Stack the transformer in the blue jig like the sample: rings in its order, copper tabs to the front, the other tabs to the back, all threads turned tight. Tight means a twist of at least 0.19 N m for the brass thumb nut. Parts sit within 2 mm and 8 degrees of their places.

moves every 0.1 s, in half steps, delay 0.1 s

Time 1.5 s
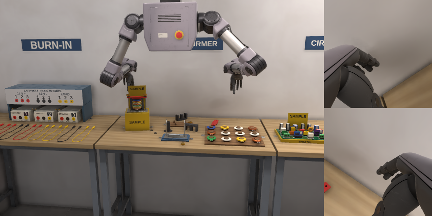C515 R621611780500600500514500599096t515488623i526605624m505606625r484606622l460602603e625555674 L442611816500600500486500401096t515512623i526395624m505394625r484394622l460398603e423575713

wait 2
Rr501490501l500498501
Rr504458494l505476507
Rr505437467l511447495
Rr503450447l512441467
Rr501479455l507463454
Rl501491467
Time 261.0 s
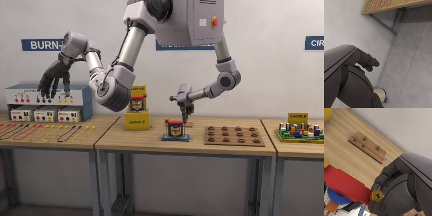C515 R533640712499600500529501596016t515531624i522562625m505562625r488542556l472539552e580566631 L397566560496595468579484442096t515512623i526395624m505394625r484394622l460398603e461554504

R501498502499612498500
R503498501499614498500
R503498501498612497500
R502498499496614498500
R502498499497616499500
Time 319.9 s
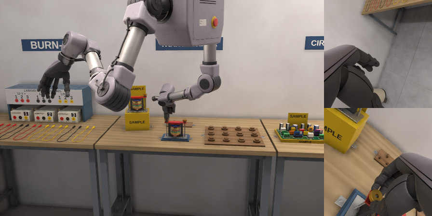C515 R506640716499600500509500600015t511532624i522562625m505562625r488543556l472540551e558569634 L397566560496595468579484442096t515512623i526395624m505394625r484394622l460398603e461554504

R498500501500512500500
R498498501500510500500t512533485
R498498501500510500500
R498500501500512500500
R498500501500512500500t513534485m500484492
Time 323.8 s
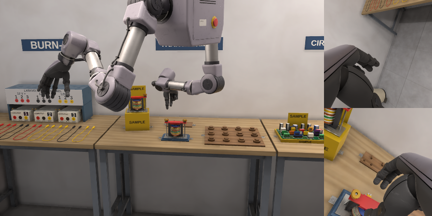C515 R509617708499600501520499598048t515516624i523578625m505579625r489540566l473537559e561568622 L397566560496595468579484442096t515512623i526395624m505394625r484394622l460398603e461554504

R506500480
R501508494
hold
hold
hold
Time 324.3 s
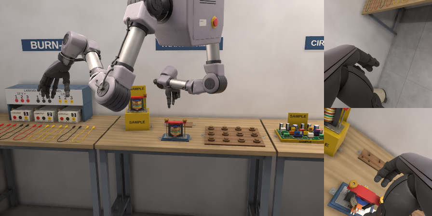C515 R512613700500600501520500598060t515509624i524585625m505584625r489540566l473537559e562567615 L397566560496595468579484442096t515512623i526395624m505394625r484394622l460398603e461554504

hold
hold
hold
hold
hold
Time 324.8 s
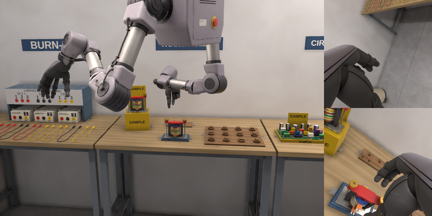C515 R512613700500600500520500598060t515509624i524585625m505584625r489540566l473537559e562567615 L397566560496595468579484442096t515512623i526395624m505394625r484394622l460398603e461554504

hold
hold
hold
hold
hold
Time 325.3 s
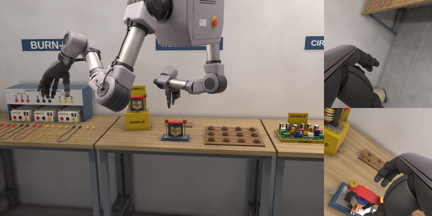C515 R512613700500600500520500598060t515509624i524585625m505584625r489540566l473537559e562567615 L397566560496595468579484442096t515512623i526395624m505394625r484394622l460398603e461554504

done
